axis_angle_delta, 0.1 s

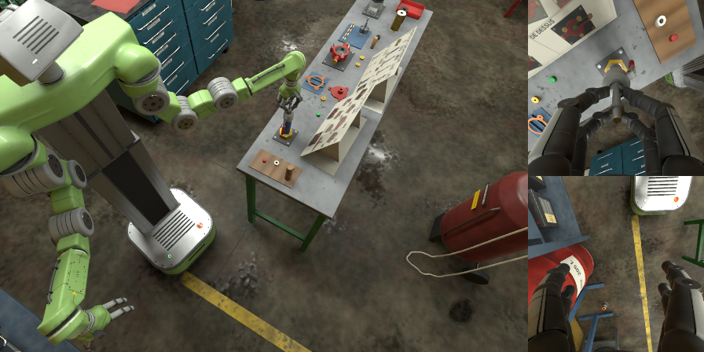R 434 -377 215, 0 0 -100, 0 100 0, 126, tips 18 -74 147, 18 74 147, -18 74 147, -18 -74 147. L 305 701 209, 0 0 -100, -40 -92 0, 11, tips 19 13 146, 18 -13 146, -18 -5 143, -18 5 143. Base. Camera 794 -93 1261, -28 37 -88, 76 65 3

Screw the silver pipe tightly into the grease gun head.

right position: 0.0 0.0 0.0; rotation: 1.00 -0.01 -0.03 0.1
left position: 0.5 0.6 0.1; rotation: 0.00 0.00 -1.00 23.0; gripper: 0.0; thumb: 0.0 -2.4 -1.2; index: 0.0 3.4 -2.0; middle: 0.0 2.3 -1.4; ring: 0.0 -2.4 -1.4
base: 0.0 0.0 0.0
